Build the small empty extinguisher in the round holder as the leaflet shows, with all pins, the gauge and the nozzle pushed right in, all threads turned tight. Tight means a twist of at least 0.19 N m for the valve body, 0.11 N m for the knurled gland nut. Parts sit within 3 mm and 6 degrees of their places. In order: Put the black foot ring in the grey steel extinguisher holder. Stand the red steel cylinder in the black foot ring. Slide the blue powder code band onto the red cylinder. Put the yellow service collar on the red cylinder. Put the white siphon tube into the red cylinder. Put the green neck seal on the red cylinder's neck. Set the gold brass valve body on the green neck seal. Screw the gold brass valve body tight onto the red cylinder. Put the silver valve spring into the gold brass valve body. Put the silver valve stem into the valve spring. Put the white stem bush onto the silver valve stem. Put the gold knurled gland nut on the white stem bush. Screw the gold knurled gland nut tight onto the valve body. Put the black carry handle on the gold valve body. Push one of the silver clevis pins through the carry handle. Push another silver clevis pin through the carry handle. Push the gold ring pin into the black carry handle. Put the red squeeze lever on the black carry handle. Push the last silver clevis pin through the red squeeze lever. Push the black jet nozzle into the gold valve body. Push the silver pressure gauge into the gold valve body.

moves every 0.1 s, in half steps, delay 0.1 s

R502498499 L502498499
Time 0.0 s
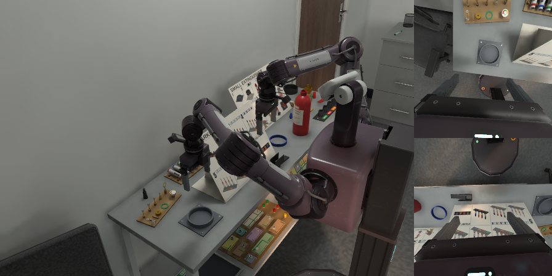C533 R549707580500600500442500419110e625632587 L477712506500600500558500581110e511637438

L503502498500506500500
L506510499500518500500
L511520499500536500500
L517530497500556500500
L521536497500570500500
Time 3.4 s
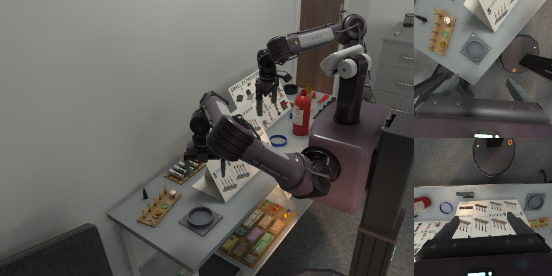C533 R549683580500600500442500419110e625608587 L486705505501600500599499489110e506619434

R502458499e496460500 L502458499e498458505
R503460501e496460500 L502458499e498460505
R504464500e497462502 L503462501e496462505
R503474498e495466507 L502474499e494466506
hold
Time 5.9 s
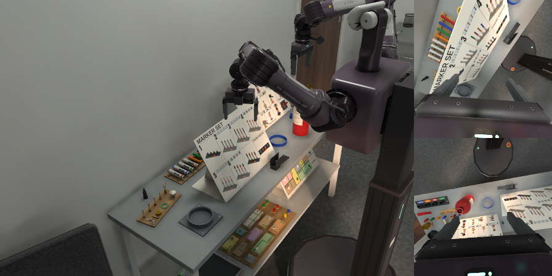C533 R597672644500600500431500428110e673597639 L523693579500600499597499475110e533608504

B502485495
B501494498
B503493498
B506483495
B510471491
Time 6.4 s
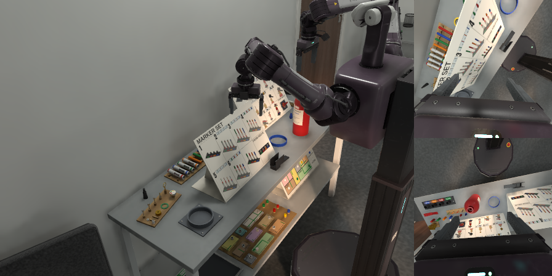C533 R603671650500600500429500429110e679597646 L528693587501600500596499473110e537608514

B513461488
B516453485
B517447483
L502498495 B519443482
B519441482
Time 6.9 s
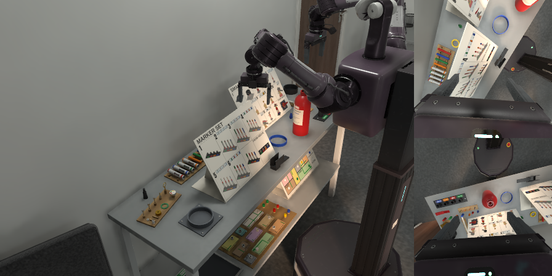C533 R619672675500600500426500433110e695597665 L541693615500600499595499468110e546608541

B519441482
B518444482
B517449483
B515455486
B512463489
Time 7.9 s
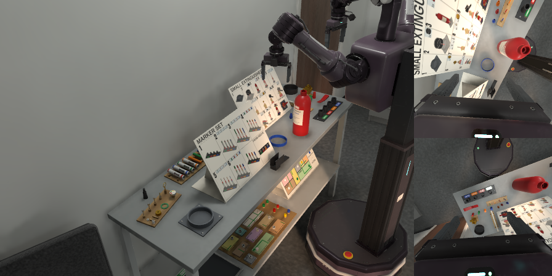C533 R654672717500600500420500440110e728597700 L571693665500600499591499460110e568608590

hold
hold
hold
hold
hold
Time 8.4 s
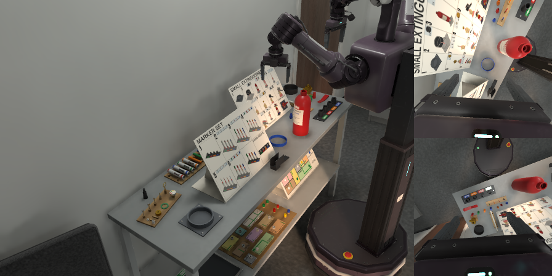C533 R653672716500600500420500440110e728597700 L570693665501600500591499460110e568608590

hold
hold
R497506511503488501500
R490516526507470501500
R481532548513448502500
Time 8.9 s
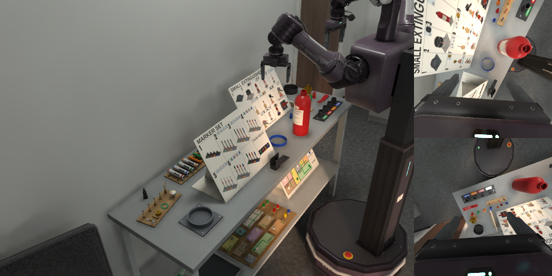C533 R652673718500600501424501435110e727597701 L570693664501600500591499460110e568608590

R474544563517430502500e475516528
R468554573521420500500e469530543
R466560579523416496500e469540550
R466566579524414493500e469544550
R468570578527416491500e469548547
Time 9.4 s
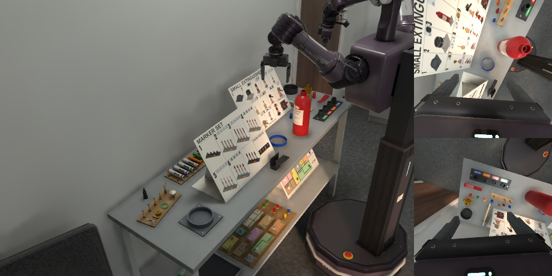C533 R643687737495598517484516402110e719605711 L570693664501600500591499460110e568608590

R469572575528418489500e473560550
R468574573527422487500e473566550
R470578572528424484500e470564545
R470580570529428482500e469566538
R472582569530432481500e470572536
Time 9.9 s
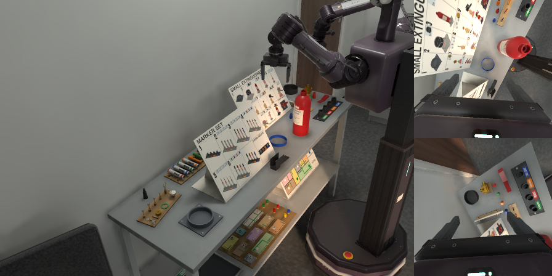C533 R635706755488594532551534421110e713618721 L570693664500600500591499460110e568608590

R473584566529434479500e473580534
R474584563528436477500e476584530
R473586561527438475500e472582523
R474586560529442474500e464570513
R475588558529444474500e459570509
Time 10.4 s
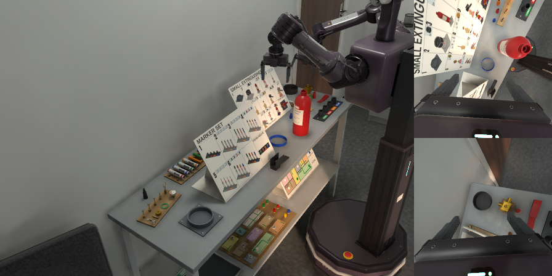C533 R625732775482586548594530482110e704642729 L570693665500600500591499460110e568608590

R474588556528446473500e461576504
R478584554526450474500e459576500
R482572545521460477500e466572496
R486554533517470481500e474560494
R492532518512482489500e483542494
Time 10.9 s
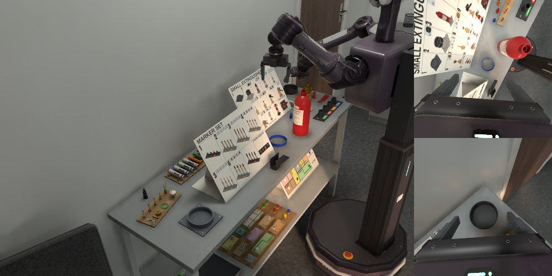C533 R619754790478578558595504530110e695660729 L570693665500600500591499460110e568608590

R497516506507492496500e488524495
R499502503e492504498
Re495502498
hold
hold
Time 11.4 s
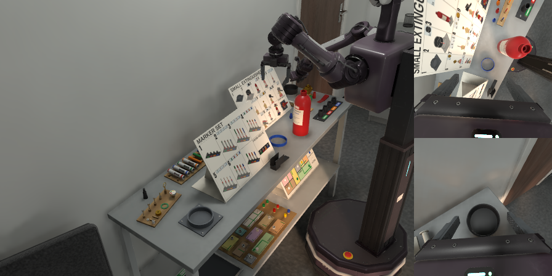C533 R618757791477576560593500536110e694662728 L570693664501600500591499460110e568608590

hold
hold
R503498498
R505496497
hold
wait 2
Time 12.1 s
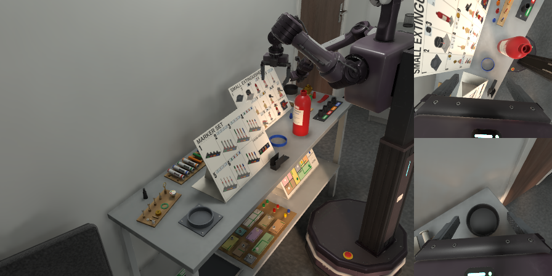C533 R618757791477576560594500535110e694662729 L570693664501600500591499460110e568608590

R499506498500498500500
R497512499
R497520502
R496526505
R498526505
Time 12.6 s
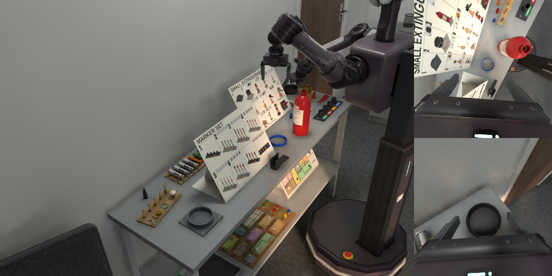C533 R617761792477576560593500536110e693664728 L570693664501600500591499460110e568608590

R498520505
R499512503
R503506501
hold
hold
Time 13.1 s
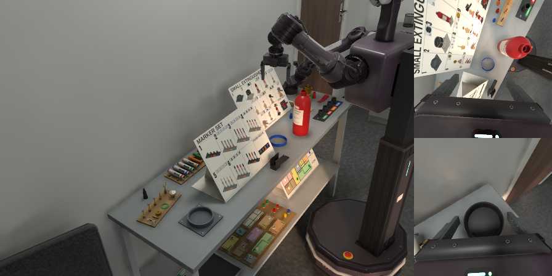C533 R617766793477576560593500536110e690668727 L570693664501600500591499460110e568608590

hold
R501498497500500500460 L502498499500500500460
R501498497500500500460 L502498499500500500460
R502498499500500500460 L502500499500500500460
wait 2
R501498497500500500460 L502498496500500500460
R501498497500500500490 L502498496500500500471
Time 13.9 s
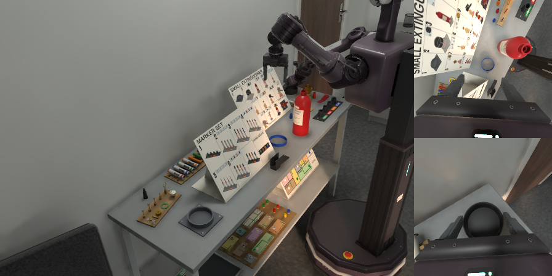C533 R617766794477576560593500536091e690668726 L570693665501600500591499460078e568608590

R502498496500500500490
R503498498500500500490
hold
R502494499 L509502500500504500500
R501488497 L521506500500512500500
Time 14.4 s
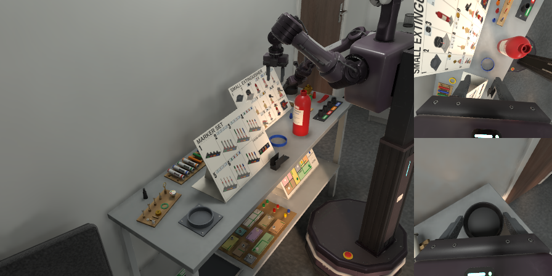C533 R617765793477577560593500536091e690668726 L571694664501600499591499459056e568608590

R504472495500496500500 L540512502501524502500
R507454489497492499500 L562522504501536502500
R513438479496484498500 L579528506500546500500
R516422468495472496500e564448516 L589532507500554500500e496510546
R520412459494462497500e581446514 L592532508502556499500e499510551
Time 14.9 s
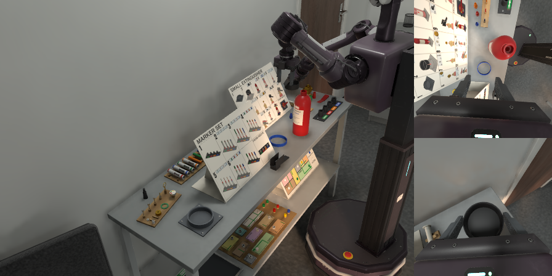C533 R619752789471578555588499548091e701657730 L588700667500600499570500428056e568609597

R520404454494458497500 L589532507502554499500e512500553
R521402451495458498500 L578528504502546499500
R523402450495456498500 L561522502500536500500
R522404449497454499500 L538514502500524500500
R520402450498454501500 L519508501502512499500
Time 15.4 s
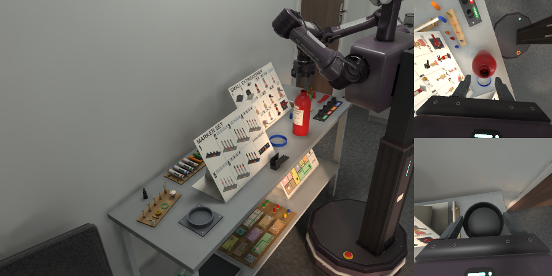C533 R625726776453581536561500579091e724642730 L606707669499600500537500407056e571608609

R521402447499456503500
R521400447500456504500e562472476
R520402450500458504500e553478477 L500498496500500500500
R519406452501460506500e545482477
R517424461501466506500
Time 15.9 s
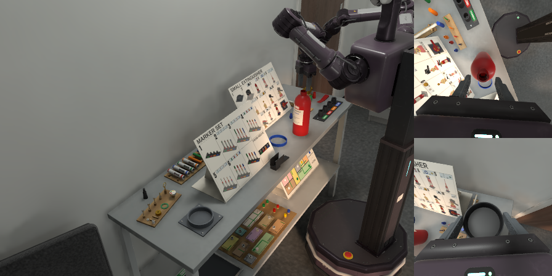C533 R630702765441579517529501596091e740636725 L607708669500600500535500406056e571608609

R512444473502476503500
R506468483501486502500
R501486490
L499500498
hold
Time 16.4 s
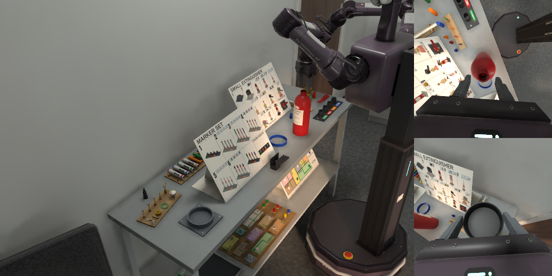C533 R633692760437577508514501599091e746635721 L607708669500600500535500406056e571608609

hold
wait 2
R498498497 L497500495
hold
hold
L501498497
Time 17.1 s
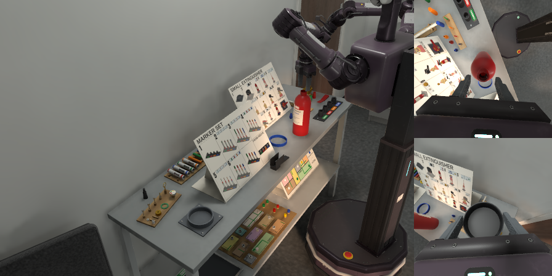C533 R633692760437577508514501599091e746635722 L607708669500600500535500407056e571608609

R500498496
L501500497
L501506497
L500514496
L500522496
L501528497
L501526497
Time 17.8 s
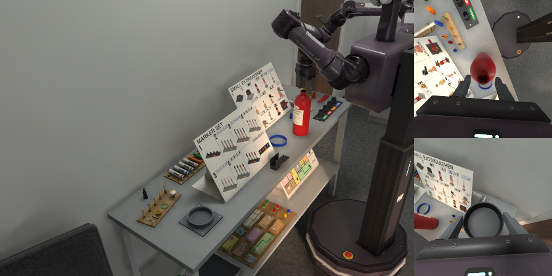C533 R633692759437577508514501599091e746635722 L607713669500600500536500407056e570610611

L501522497
L500514496
L500506496
hold
L501500497
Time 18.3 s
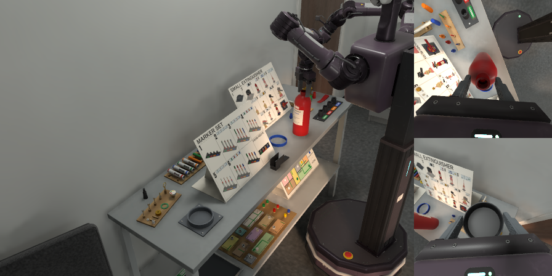C533 R633692759437577508514501599091e746635722 L607716669500600500535500406056e570612613

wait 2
L499498498500500500460
L498498497500500500460
L500500496500500500460e503496501
Le503496501
L501498497500500500460
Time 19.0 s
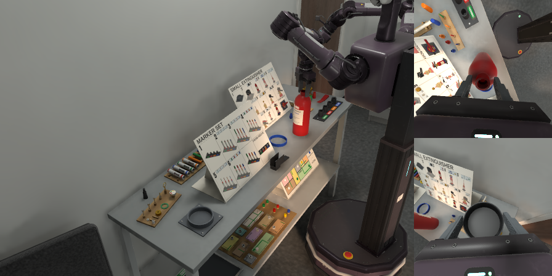C533 R633692759437577508514501599091e746635722 L607716669500600500535500406042e570612613

L499498498500500500465
hold
hold
R500496496
R501492497 L501490497
R499486498 L501482497
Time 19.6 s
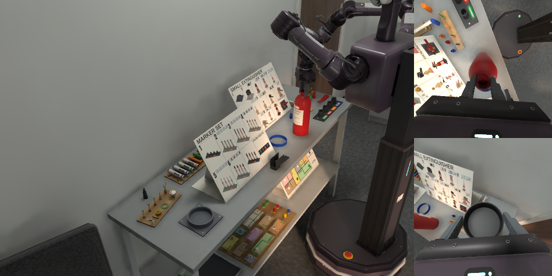C533 R633692759437577508514501599091e746635722 L607716669500600500535500406031e570611613

R498476497 L498470497502496499500
R500468496 L495460496502490499500
R502464495 L491454492500480500500
R501466497 L488454491500470500500
R499472498 L485458490500462500500e499490473
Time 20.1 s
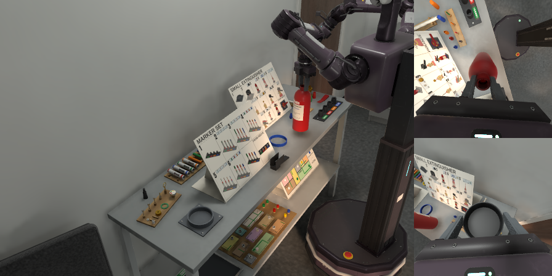C533 R633685759436577508514501599091e746633721 L606708668500600499546499411031e570609609

R501484497 L482462489500458500500e497492474
R500492496 L481462488501456502500e497496474
L481462488501458502500e495498475
L481462488500460500500e496496477
L484466488500462500500e498496480
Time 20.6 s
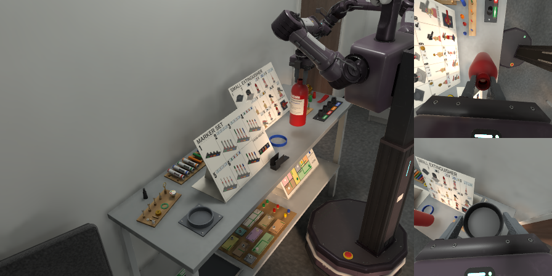C533 R632682760437577508514501599091e745632721 L600697665500600499579499439031e569608599

L489474493500470500500e499498487
L493480495502480499500e500500491
Le501498497
L500494496
hold
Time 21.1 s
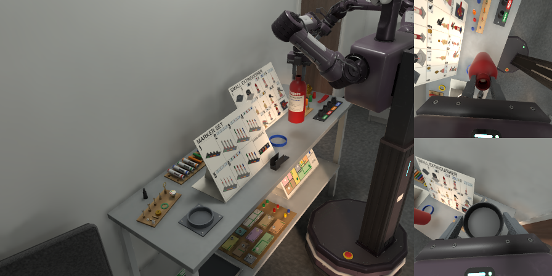C533 R632682760437577508514501599091e745632721 L599693664501600500588499453031e569607596

hold
B500501501
B498508509
B493522523
L495496491500500500500 B488536538
B485546549
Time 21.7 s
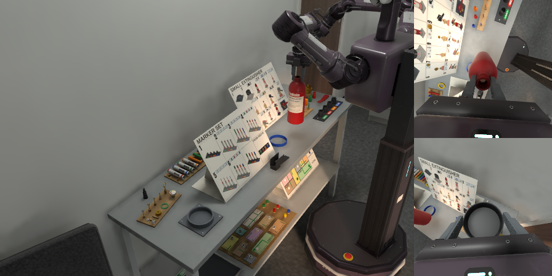C533 R627683756436576506511502599091e739632719 L596693660500600499589499455030e566607589

B483551555
B483550554
B485543547
B489531534
B494517519
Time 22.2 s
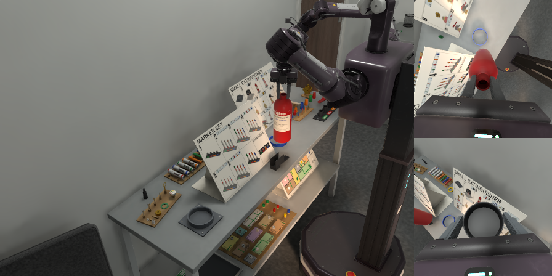C533 R582681716437577495491500600091e703631705 L571694616501600500596499474031e558607545

B499508509
B500513514
B499527528
B498541542
B497550551
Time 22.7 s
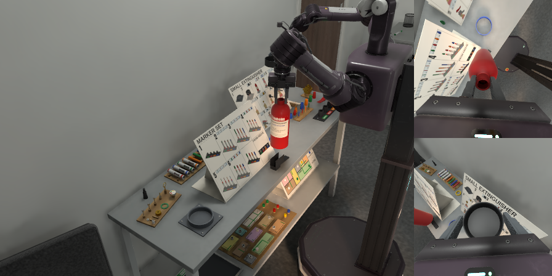C533 R567683702437576487482502598091e680631696 L564693601500600498598500482031e555607520

B497553554
B497550550
B497541541
B498528529
B499513515
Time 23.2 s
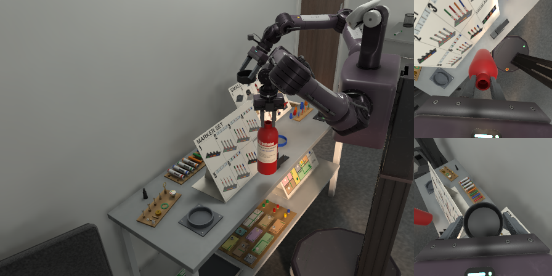C533 R530682656441577478465500594091e648632677 L546694556501600500600499501031e553607483

B501507509
B504515517
B507531531
B509544544
B510552552
